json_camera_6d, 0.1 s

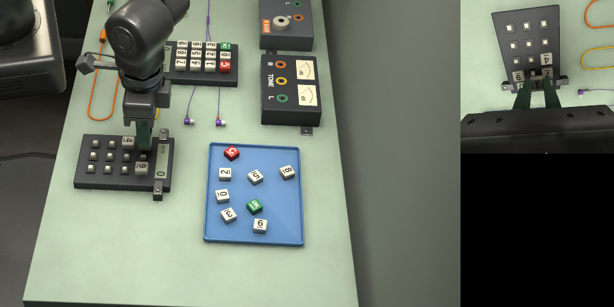R -145 -33 1205, -5 67 74, 3 -74 67, 20. Camera 954, 5 -67 -74
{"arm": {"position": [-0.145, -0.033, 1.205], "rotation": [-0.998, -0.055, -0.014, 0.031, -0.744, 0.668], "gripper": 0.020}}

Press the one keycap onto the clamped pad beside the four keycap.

{"arm": {"position": [-0.183, -0.040, 1.217], "rotation": [-0.999, -0.050, -0.022, 0.022, -0.742, 0.670], "gripper": 0.000}}
